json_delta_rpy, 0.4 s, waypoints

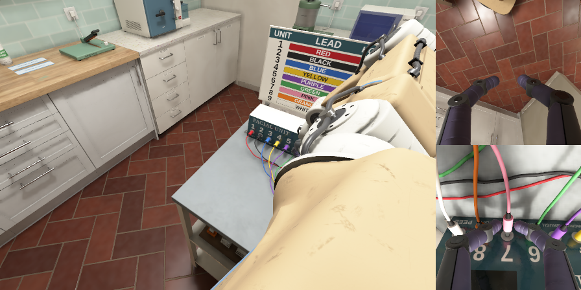R 92 -709 49, 0 -45 -89, 100 0 0, 18, tips 0 -18 146, 0 16 147. L 325 293 248, 8 5 -100, -51 86 0, 25, tips 0 21 146, 0 -20 147. Base. Head -55 44. Camera 62 -69 649, 41 -59 -70, -82 -57 0

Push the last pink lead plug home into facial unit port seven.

{"right": {"position": {"x": -0.1, "y": 1.2, "z": -1.6}, "grip": 0.17, "thumb": {"thumb_x": 0.0, "thumb_y": -1.8, "thumb_z": 0.0}, "index": {"index_x": 0.0, "index_y": 2.9, "index_z": 0.1}}, "left": {"position": {"x": 0.0, "y": 0.1, "z": 0.0}, "index": {"index_x": 0.0, "index_y": -0.1, "index_z": 0.0}}, "head": {"pan": 0.1, "tilt": 0.0}}
